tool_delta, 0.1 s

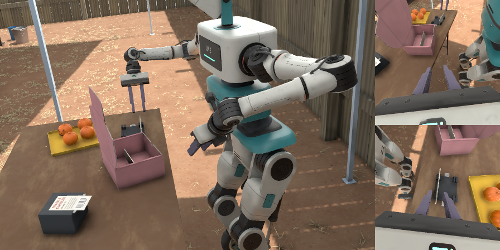R -293 747 1801, 7 84 -54, -99 -1 -13, 36. L -30 659 1216, -39 72 57, 82 0 57, 39. Base. Camera 1633, -4 42 90, 100 9 0

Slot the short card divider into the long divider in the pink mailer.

R501500519 B500500500
